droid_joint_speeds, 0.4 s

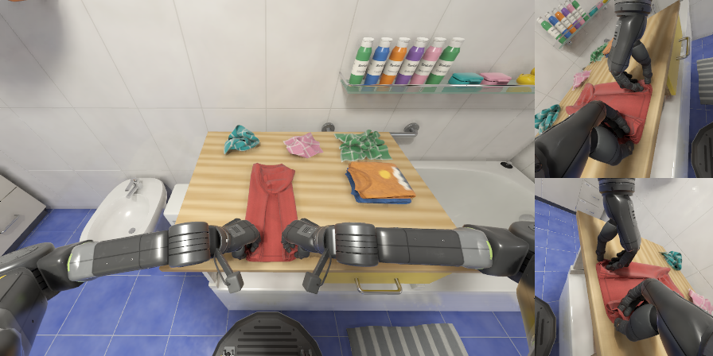R joints 61 50 -89 137 32 -62 48, 312 -72 837, 1 0 -100, 70 72 1, 10, tips 16 34 125, 21 58 125, 4 59 125, -13 57 122, -28 60 109. L joints 47 44 -74 136 31 -71 42, 312 55 837, 1 -1 -100, -71 70 -1, 13, tips 15 -32 124, 21 -61 125, 4 -60 125, -12 -59 122, -28 -61 109. Torso joints 284. Base. Head 0 45. Camera 95 0 1373, 67 0 -74, 0 -100 0

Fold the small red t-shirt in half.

[0.01, -0.03, 0.01, -0.03, 0.02, 0.00, -0.01, 1.00, 0.000, 0.016, 0.001, 0.000, -0.018, 0.000, 0.000, -0.015, 0.000, 0.000, -0.018, -0.002, 0.002, -0.015, 0.000, 0.01, -0.02, 0.00, -0.03, 0.01, 0.00, -0.01, 0.98, -0.002, -0.015, 0.000, 0.000, 0.012, 0.002, 0.000, 0.012, 0.002, 0.000, 0.019, 0.001, -0.001, 0.015, 0.000, 0.000, 0.000, 0.000, 0.000, 0.00, 0.00]
